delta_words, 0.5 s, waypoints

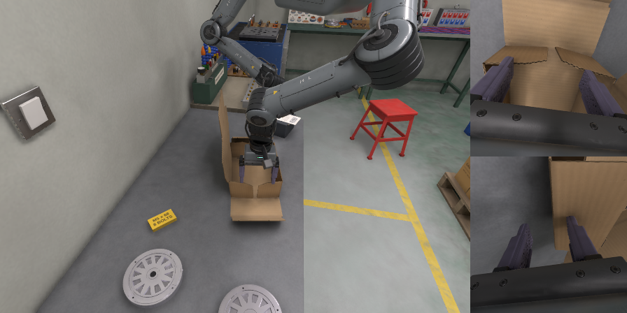R 78 571 893, -37 86 -36, 10 -35 -93, 50. L 75 578 616, -1 100 -1, -100 -1 4, 93. Base. Camera 671, 0 62 78, 100 0 0

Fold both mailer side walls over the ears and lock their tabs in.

R left 2 down 10 near 54 tipaway 6 cw 2 close 8 L down 11 away 2 tipright 2 open 1 B500500500
